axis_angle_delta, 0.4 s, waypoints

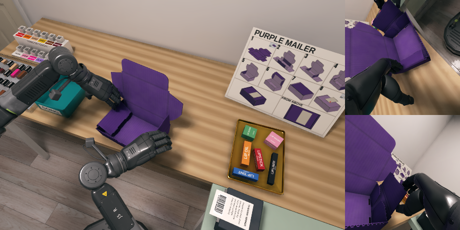R 419 -113 121, 54 -39 -74, 60 -43 67, 43, tips 15 18 125, 21 75 125, 4 75 125, -12 76 122, -27 77 109. L 526 163 93, 20 25 -95, -7 97 24, 86, tips 15 4 124, 21 -100 125, 5 -94 122, -12 -98 122, -28 -98 105. Base. Camera 132 -252 754, 54 18 -83, 34 -94 2

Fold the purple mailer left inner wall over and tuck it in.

right position: -1.7 -4.1 1.9; rotation: 0.20 0.34 0.92 8.0; gripper: 5.5; thumb: 0.1 -0.7 0.0; index: 0.0 0.5 0.0; middle: 0.0 0.6 0.0; ring: 0.0 0.6 0.0; little: 0.0 0.6 0.0
left position: -0.2 0.4 -1.7; rotation: 0.93 0.37 0.00 3.4; gripper: 8.8; thumb: 0.0 -0.1 0.1; index: -0.2 1.9 0.2; middle: 0.3 -2.5 -0.1; ring: 0.0 0.0 0.0
base: 0.0 0.0 0.0
